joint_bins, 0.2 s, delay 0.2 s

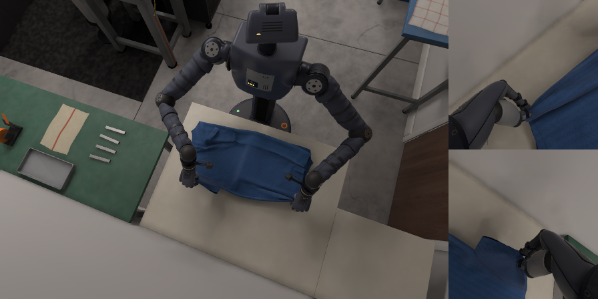R joints 61 35 -61 93 46 -77 51, 615 -147 947, -10 9 -99, 100 1 -10, 0, tips 15 39 124, 22 51 126, 2 47 125, -13 47 121, -28 49 110. L joints 28 58 -33 105 46 -66 34, 543 337 893, -5 -4 -100, -100 -2 5, 0, tips 17 -36 125, 22 -51 126, 9 -51 127, -13 -47 122, -28 -49 109. Torso joints 724. Base. Camera 700 133 2196, -22 -16 -96, -35 93 -8

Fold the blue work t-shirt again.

121 140 132 153 126 126 140 1 128 128 128 128 128 128 128 128 128 128 128 128 128 128 128 119 136 133 136 131 135 133 1 128 128 128 128 128 128 128 128 128 128 128 128 128 128 128 128 128 128 128
